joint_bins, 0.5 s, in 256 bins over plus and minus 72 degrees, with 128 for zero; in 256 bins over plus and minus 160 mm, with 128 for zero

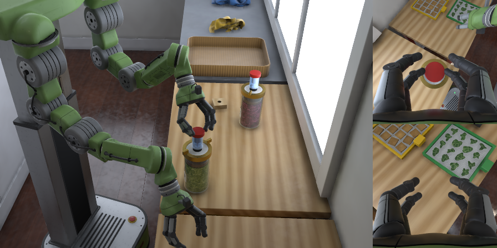R joints 15 -9 68 46 144 81 -93, 641 -396 112, 52 -35 -78, -56 -83 0, 60, tips 18 -38 147, 18 38 147, -18 38 147, -18 -38 147. L joints -25 -3 70 67 51 -116 115, 566 -90 272, 46 -45 -76, -70 -72 0, 51, tips 18 34 147, 18 -33 147, -18 -28 147, -18 28 147. Torso joints 749. Base. Camera 881 -1112 1111, -26 75 -61, 94 33 0

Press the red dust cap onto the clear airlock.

128 128 128 128 128 128 128 123 128 128 128 128 128 128 128 128 128 128 128 128 128 129 130 127 129 126 130 114 128 128 128 128 128 128 128 118 131 128 138 131 128 128 128 128
